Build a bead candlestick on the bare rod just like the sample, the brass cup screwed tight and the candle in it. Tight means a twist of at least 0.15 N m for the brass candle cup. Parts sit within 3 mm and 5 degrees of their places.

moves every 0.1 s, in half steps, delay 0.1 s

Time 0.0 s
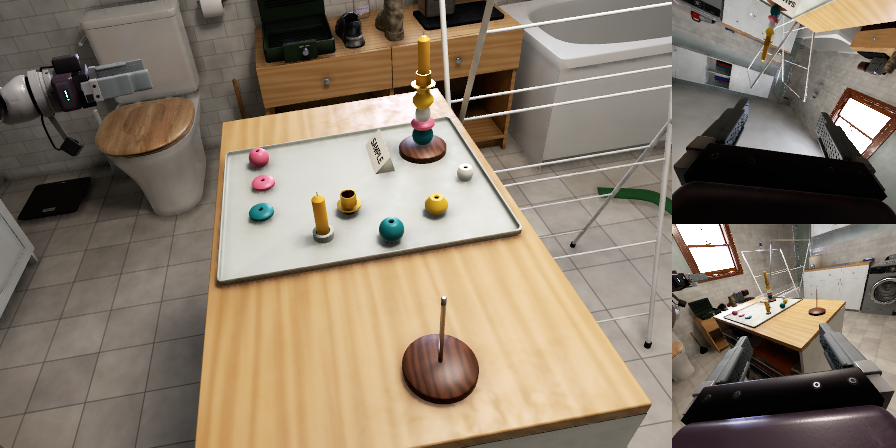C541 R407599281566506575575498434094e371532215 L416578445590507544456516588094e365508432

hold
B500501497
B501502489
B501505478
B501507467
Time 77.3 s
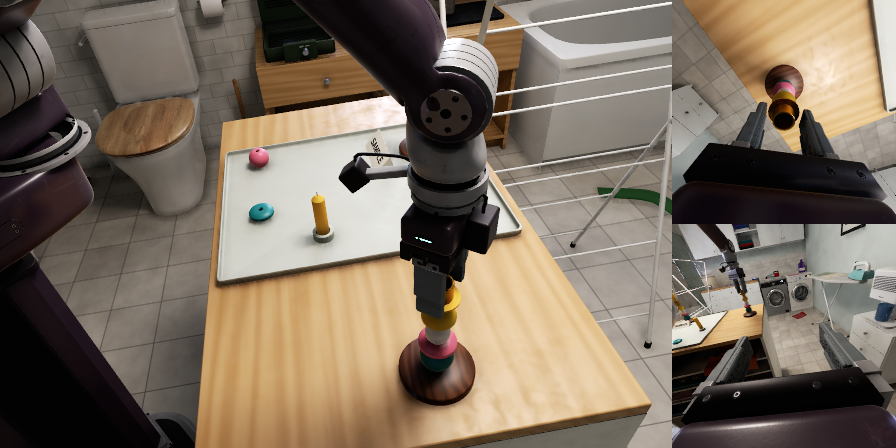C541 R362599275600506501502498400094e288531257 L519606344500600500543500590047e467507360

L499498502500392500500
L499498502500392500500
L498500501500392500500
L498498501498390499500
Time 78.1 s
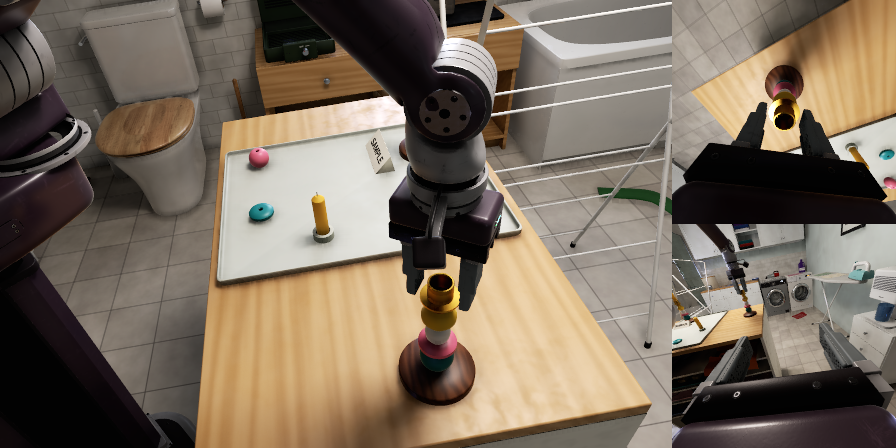C541 R362599275600506501502498400094e288531257 L519606343500600499407500538047e467507360

L499498502500392500500
L498498501500392500500
L499498502500392500500
L499498502500396500500
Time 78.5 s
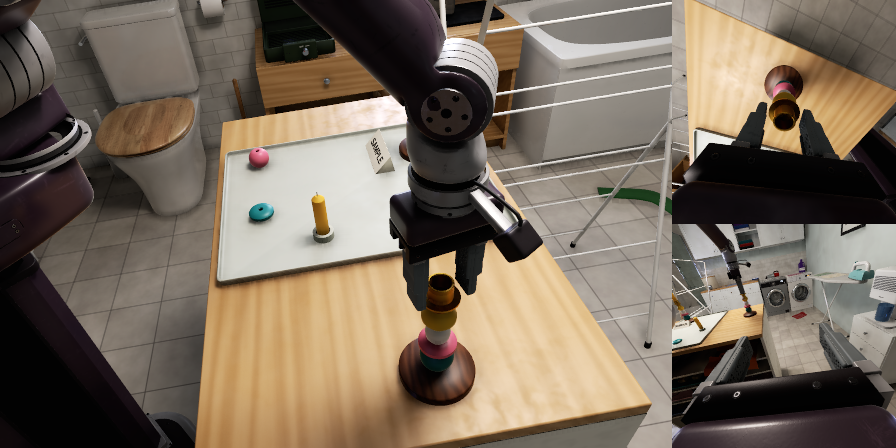C541 R362599275600506501502498400094e288531257 L519606343500600499409500459047e467507360

L499498502500422500500
L498500501501452502500
L498500501501478502500
L499498502500494500500
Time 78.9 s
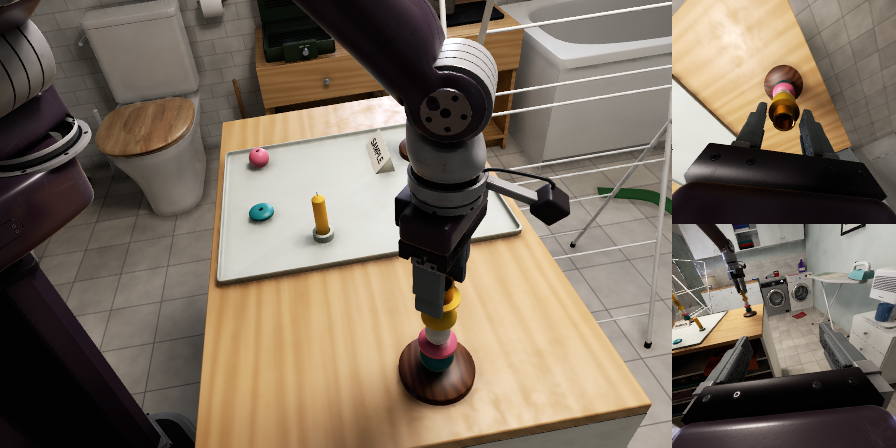C541 R362599275600506501502498400094e288531257 L519606343500600499447499415047e468508360

hold
L499498502500500500460
L499498502500500500460
L499498502500500500460
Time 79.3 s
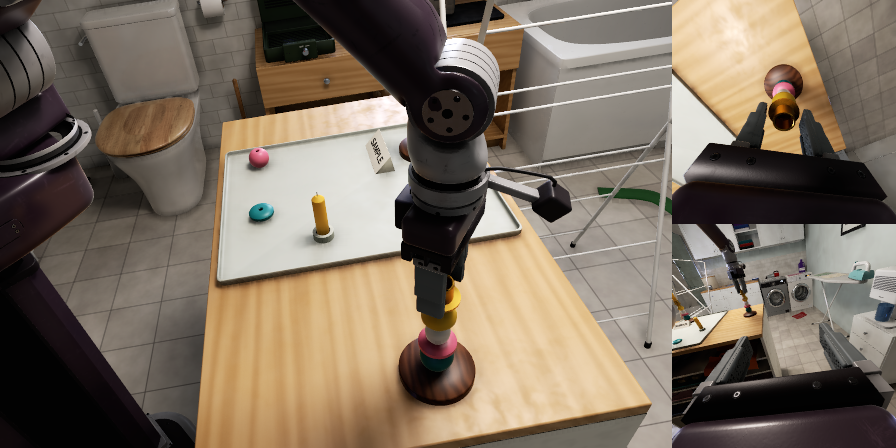C541 R362599275600506501502498400094e288531257 L519606343499600500450499413042e468508360

hold
L499502502500502500500
L498514501498516499500
L498526501498534499500
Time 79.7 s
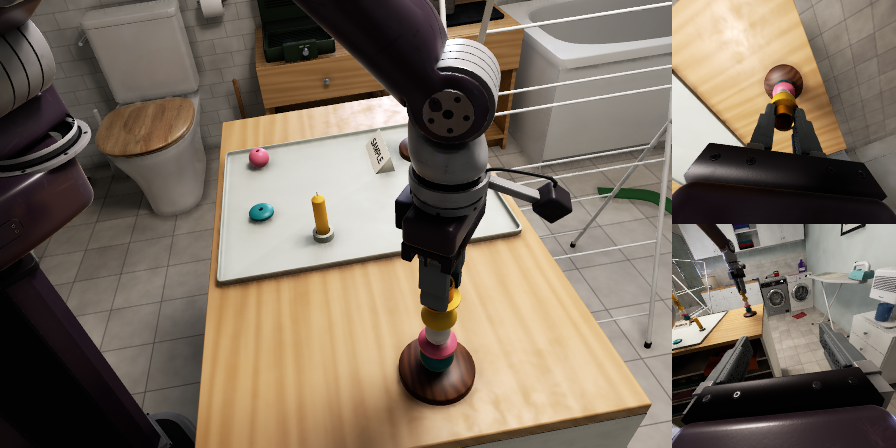C541 R362599275600506501502498400094e288531257 L519606343499600500448500414027e468508360

L499528502498562499500
L499528504499590502500
L499528504499604502500
L497528503499606502500
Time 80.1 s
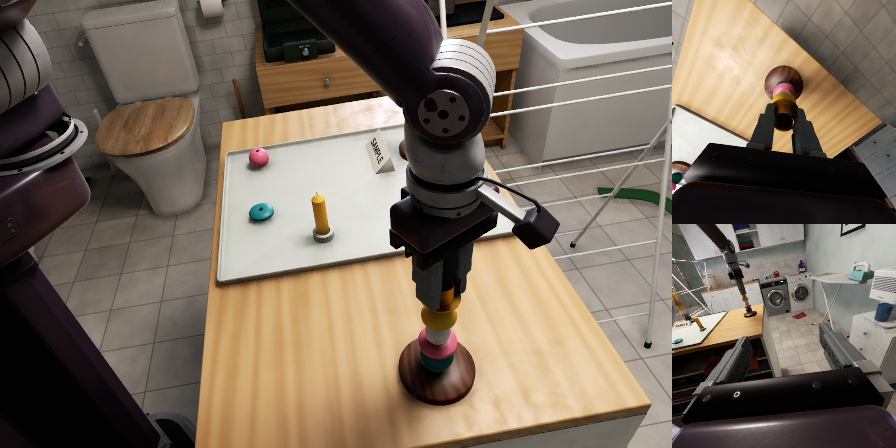C541 R361599275600506501502498400094e288532257 L519606343501600499412500452027e468508360

L499528504501606502500
L499528504501606502500
L499528504499608502500
L499528504499608502500
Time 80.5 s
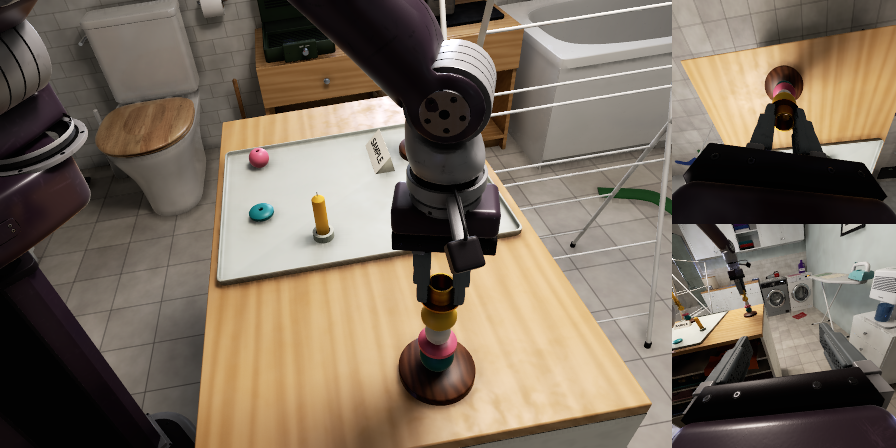C541 R361599275600506501501498400094e288532257 L519607343500600499404501528027e468508360

L499528504500606500500
L499528502500606500500
L499528502502606501500
L499526502502608501500
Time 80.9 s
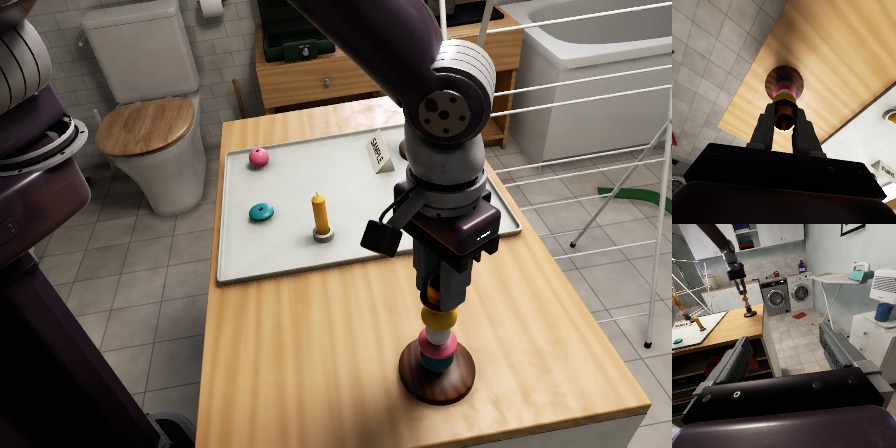C541 R361599275600506501502498400094e288531257 L519607343500600499452501588027e468508360

L499526502499608502500
L499526502499600502500
L499526502499564502500
L499524502499526502500
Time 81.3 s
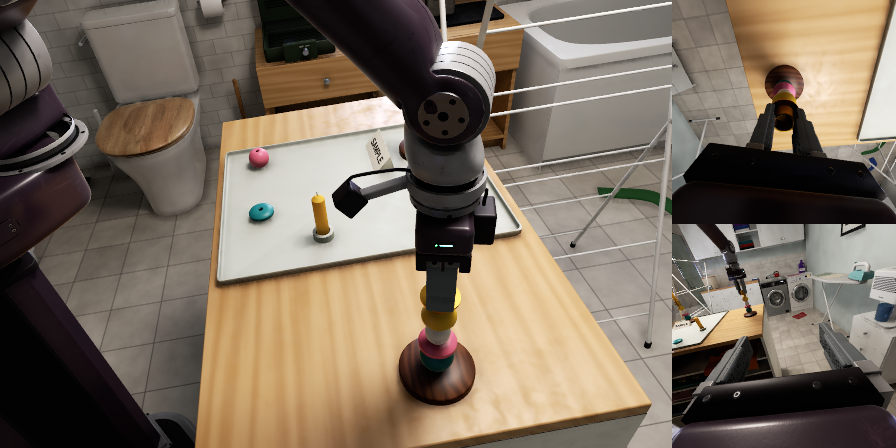C541 R361599275600506501502498400094e288531257 L519607344501600499521500598028e468509360

L499522502501508502500
hold
hold
L499510502
L499500502499504502520
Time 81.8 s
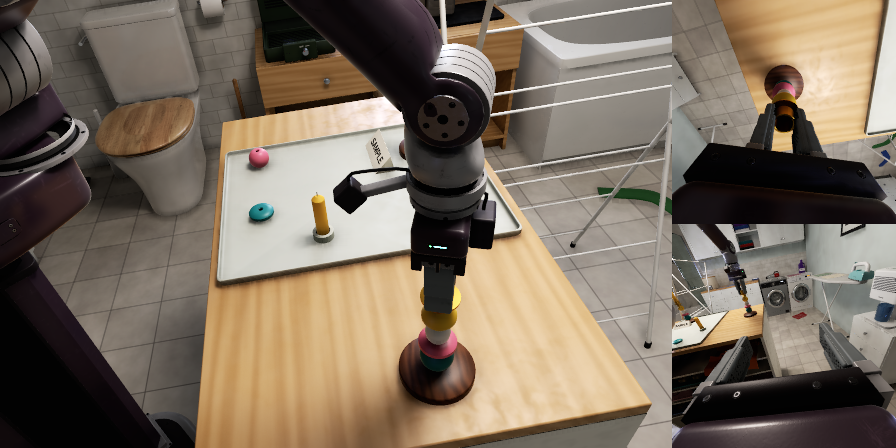C541 R361599275600506501502498400094e288531257 L519607344501600500526500597027e468509359

hold
hold
L498498501
L498492501
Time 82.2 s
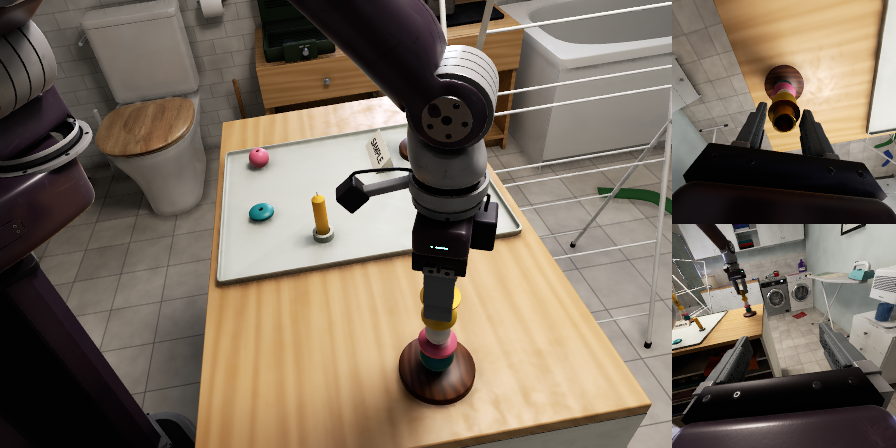C541 R362599275600507501502498400094e288531257 L519608344500600500527500596047e468508360

L498470501500496500500
L496450505499488502500
L488446519499470504500
L480456534496454505500
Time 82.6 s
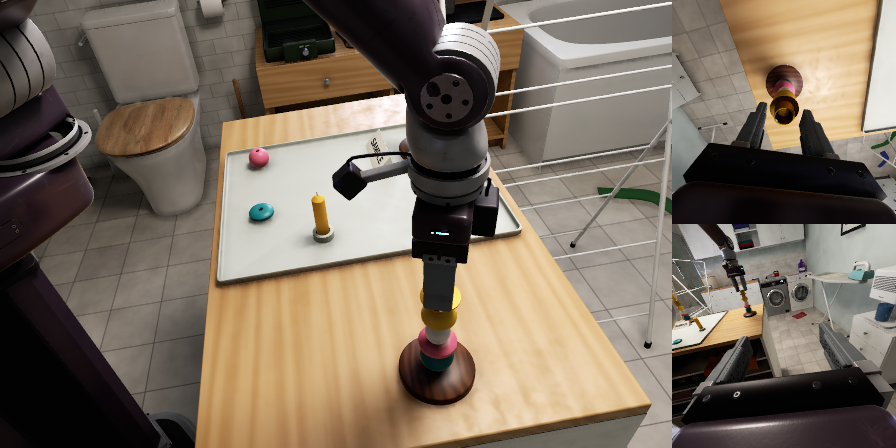C541 R362599275600506501502498400094e288531257 L519602344499600500523500597047e466505360

L473478542496444507500
L470500547495440509500
L470510547495438509500
L472510546495438509500
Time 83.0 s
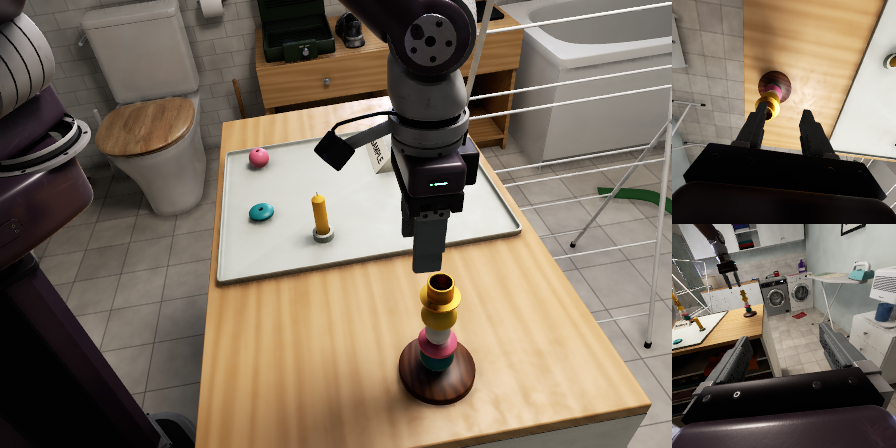C541 R362599275600506501502498400094e288531257 L513597352496600496484504599047e463499366

L472510546498440508500
L470510547498440508500
L470510547496440507500
L472510546496440507500
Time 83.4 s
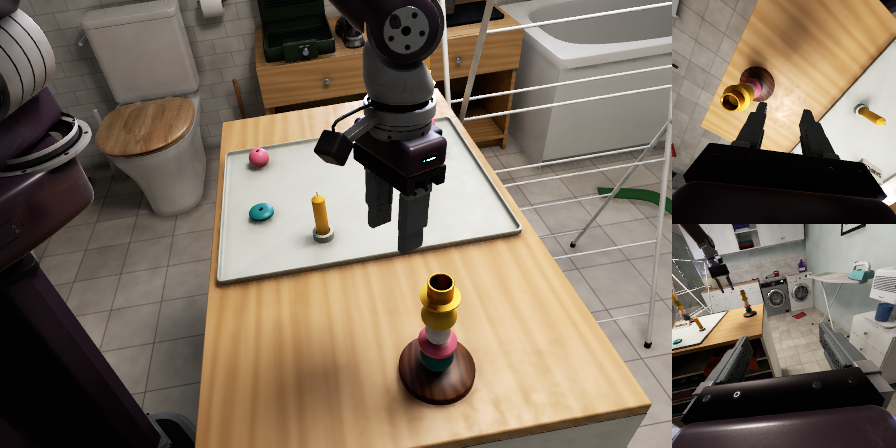C541 R362599275600506501502498400094e288531257 L507599361493599490442504581047e461496373

L472510546496440507500
L472510546494440505500
L472510546495440503500
L474508547495440503500
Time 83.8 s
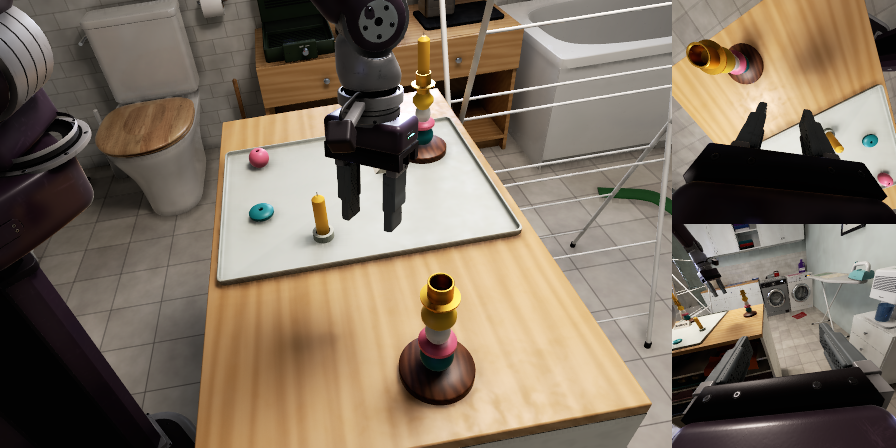C541 R362599275600506501502498400094e288531257 L501602371495598483412504547047e459494380

L474510547493440502500
L474510547494438500500
L474510547494440500500
L476510547494440500500
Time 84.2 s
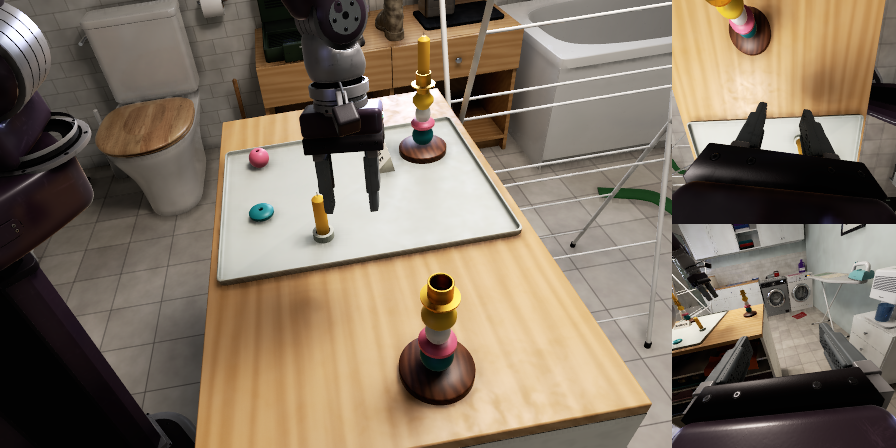C541 R362599275600506501502498400094e288531257 L495604381504597477400504502047e455492388

L476510547494440498500
L476510547495440496500
L476510547493440496500
L475510549493440496500
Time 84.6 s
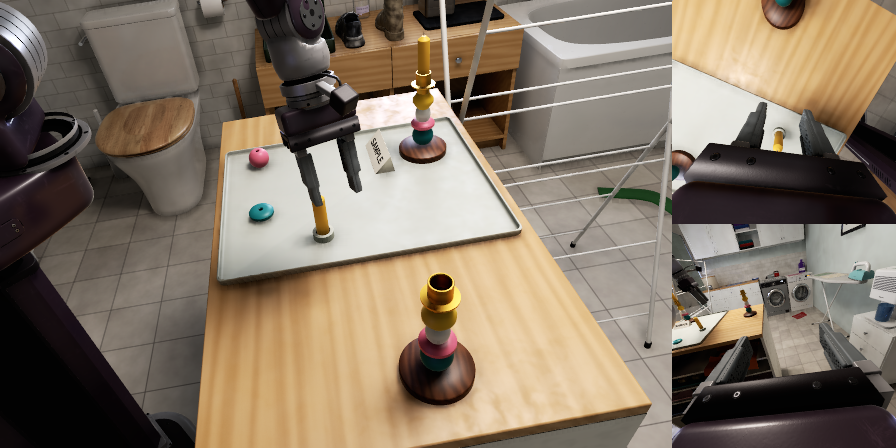C541 R362599275600506501502498400094e288531257 L490606390516596476410504457047e449491394

L475510549495440496500
L475510549495440496500
L476510547495440496500
L476512547495438496500
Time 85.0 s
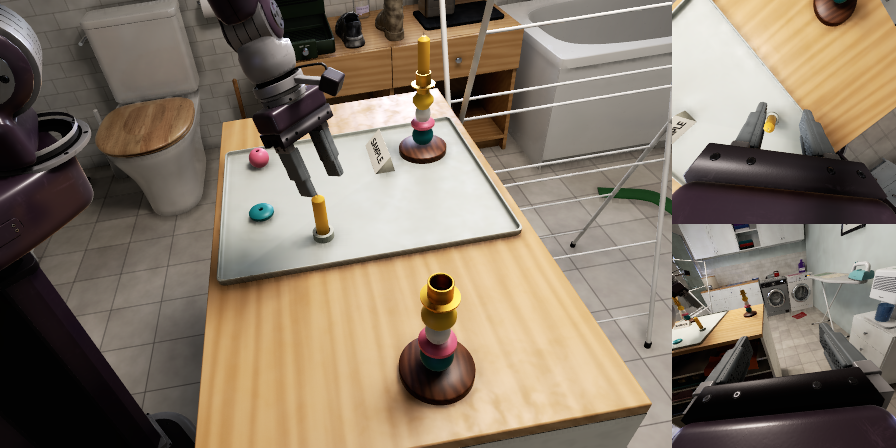C541 R362599275600506501502498400094e288531257 L484609401529594481438503422047e442493399

L482518541495440496500
L491524533497442497500
L499526518499452496500
L502524509499466496500
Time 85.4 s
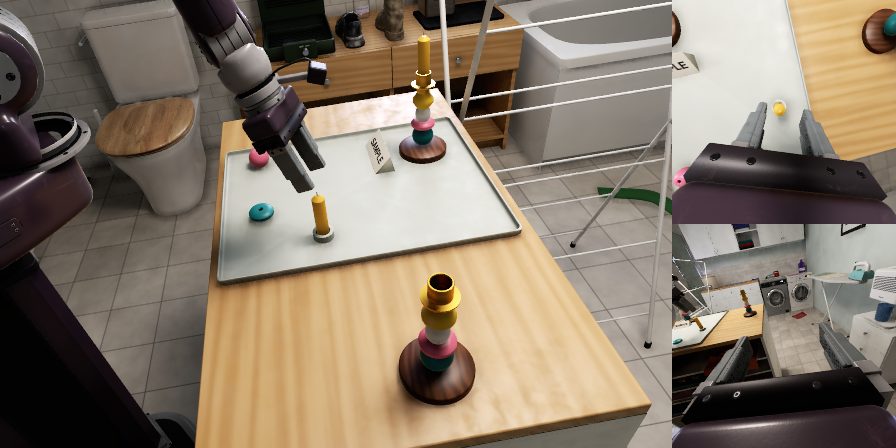C541 R362599275600506501501498400094e288531257 L481613410538592492478501402047e435497399

L501514502501482498500
L502504501
hold
hold
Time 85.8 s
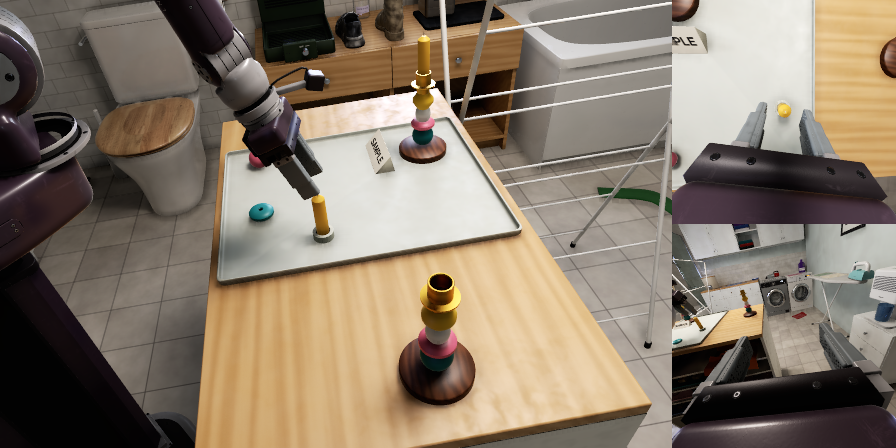C541 R362599275600506501501498400094e288531257 L481616411540591499495501400047e433501397

hold
hold
hold
L502500499
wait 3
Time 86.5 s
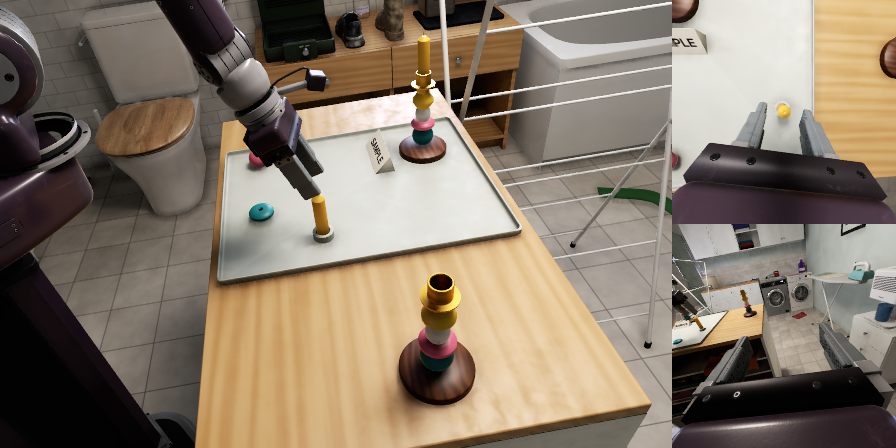C541 R362599275600506501502498400094e288531257 L481616411540591499495501400047e433501397

L504520499498500499500
L507540496498498499500e517534507
L509546496
L509542498
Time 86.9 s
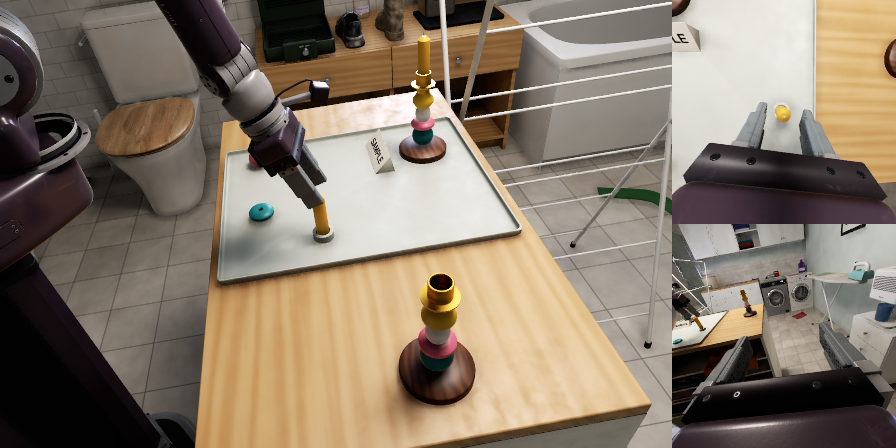C541 R362599275600506501502498400094e288531257 L482622410540591498495500400047e435505398

L506538500e519532507
L506534500
L504520499
hold
